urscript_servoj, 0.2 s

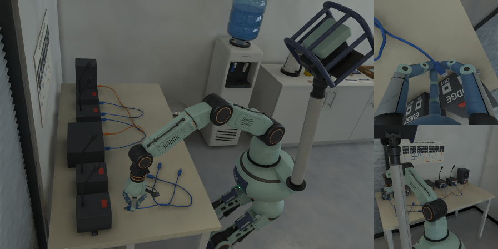R joints -12 47 64 -1 55 -3, 616 146 806, 7 3 -100, 96 27 8, 12, tips 0 -14 144, 14 11 146, -10 0 142. Torso joints 190. Base. Camera 833 1036 1821, -34 -77 -54, -94 31 14
servoj([-0.2168, 0.8229, 1.1113, -0.0248, 0.9518, -0.0445])
rq_move(234)
set_thumb([0.000, -0.014, 0.144])
set_index([0.014, 0.011, 0.146])
set_middle([-0.010, 0.000, 0.142])
set_torso([0.190])
set_base([0.000, 0.000, 0.0000])

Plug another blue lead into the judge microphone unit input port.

servoj([-0.2280, 0.9285, 0.9089, -0.0033, 1.0465, -0.1088])
rq_move(255)
set_thumb([0.000, -0.005, 0.140])
set_index([-0.002, -0.001, 0.136])
set_middle([0.002, -0.001, 0.136])
set_base([0.000, 0.000, -0.0001])
